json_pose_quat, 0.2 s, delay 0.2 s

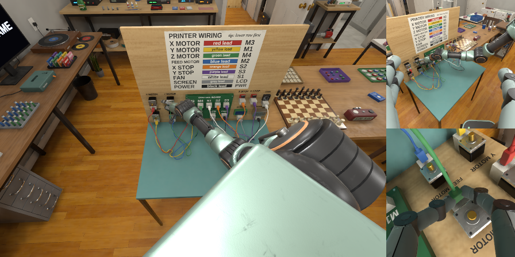R 681 -431 176, 71 -19 -68, 66 50 55, 31, tips 0 -2 141, 12 21 149, -12 71 147. L 429 129 669, 0 -96 -29, -100 0 0, 126, tips 0 75 145, 12 -74 147, -12 -74 147. Base. Camera 108 -50 861, 45 -43 -78, -68 -73 0
{"right": {"position": [0.681, -0.431, 0.176], "rotation": [0.386, 0.484, 0.777, 0.117], "gripper": 0.031, "thumb": [0.000, -0.002, 0.141], "index": [0.012, 0.021, 0.149], "middle": [-0.012, 0.071, 0.147]}, "left": {"position": [0.429, 0.129, 0.669], "rotation": [0.422, 0.568, -0.567, 0.421], "gripper": 0.126, "thumb": [0.000, 0.075, 0.145], "index": [0.012, -0.074, 0.147], "middle": [-0.012, -0.074, 0.147]}, "base": [0.000, 0.000, 0.000]}

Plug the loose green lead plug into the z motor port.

{"right": {"position": [0.690, -0.439, 0.175], "rotation": [0.386, 0.484, 0.776, 0.116], "gripper": 0.016, "thumb": [0.000, 0.016, 0.130], "index": [0.012, -0.015, 0.132], "middle": [-0.012, 0.071, 0.146]}}
